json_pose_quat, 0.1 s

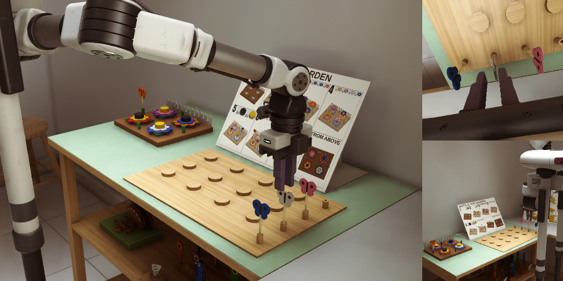R 503 -515 123, 0 -2 -100, 98 -19 0, 20. Base. Camera -360 -993 601, 73 57 -37, 61 -79 0
{"arm": {"position": [0.503, -0.515, 0.123], "rotation": [0.006, 0.770, 0.638, -0.007], "gripper": 0.020}, "base": [0.000, 0.000, 0.000]}

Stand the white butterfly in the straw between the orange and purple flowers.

{"arm": {"position": [0.506, -0.516, 0.105]}}
